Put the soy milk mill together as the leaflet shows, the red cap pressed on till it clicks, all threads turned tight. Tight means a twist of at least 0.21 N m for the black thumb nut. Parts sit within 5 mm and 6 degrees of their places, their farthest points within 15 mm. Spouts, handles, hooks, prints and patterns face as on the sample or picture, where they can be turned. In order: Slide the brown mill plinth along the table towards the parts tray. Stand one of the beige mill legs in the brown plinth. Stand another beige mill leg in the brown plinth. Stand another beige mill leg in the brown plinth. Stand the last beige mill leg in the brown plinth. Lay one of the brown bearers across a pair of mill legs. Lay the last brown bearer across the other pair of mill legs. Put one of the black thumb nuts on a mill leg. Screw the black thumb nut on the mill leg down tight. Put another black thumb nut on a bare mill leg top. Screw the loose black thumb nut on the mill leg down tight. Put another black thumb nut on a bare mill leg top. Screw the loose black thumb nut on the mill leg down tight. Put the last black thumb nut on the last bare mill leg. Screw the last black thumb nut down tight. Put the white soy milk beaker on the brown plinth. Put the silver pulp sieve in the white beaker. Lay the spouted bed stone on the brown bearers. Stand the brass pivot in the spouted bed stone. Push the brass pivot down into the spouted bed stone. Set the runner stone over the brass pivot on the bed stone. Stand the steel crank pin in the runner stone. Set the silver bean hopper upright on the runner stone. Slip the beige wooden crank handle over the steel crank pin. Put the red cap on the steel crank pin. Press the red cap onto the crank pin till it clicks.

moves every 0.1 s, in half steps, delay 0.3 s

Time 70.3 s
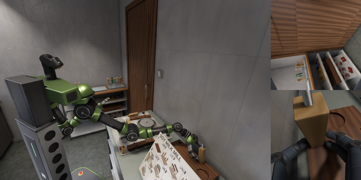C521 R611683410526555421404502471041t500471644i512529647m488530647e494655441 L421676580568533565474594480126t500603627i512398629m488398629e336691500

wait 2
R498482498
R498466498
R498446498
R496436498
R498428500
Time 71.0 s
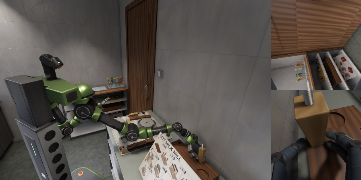C521 R612682410526555421405502470042t500470645i512529647m488530647e494655441 L420676581568533565474594480126t500603627i512398629m488398629e336691500

R498426500
R498426500
R496428498
R496426498
R496426498
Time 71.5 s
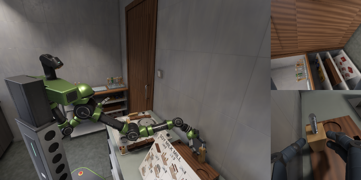C521 R612667410526555421405502470042t500470645i512529647m488530647e496653441 L420676581568533565474594480126t500603627i512398629m488398629e336691500

R498430500
R502436500
R514454495
R529474490
R543492485
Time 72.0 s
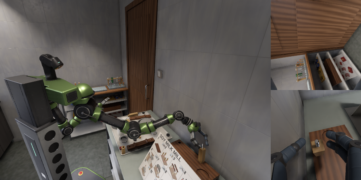C521 R612652410526555421405502470042t500470645i512529647m488530647e499649441 L420676581568533565474594480126t500603627i512398629m488398629e336691500

R547500485
R538510492
R530522498t500491500
R522534503t500487501
R520544503t500484501
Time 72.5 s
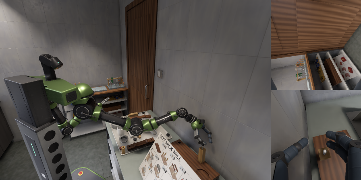C521 R617649407527555421405502469033t500479645i512529647m488530647e503641439 L420676580569532565474595480126t500603627i512398629m488398629e336691500

R518552503t500482501
R518550507t500481500
R517540511t500480499
R517530513t500480499
R519514515t500481499
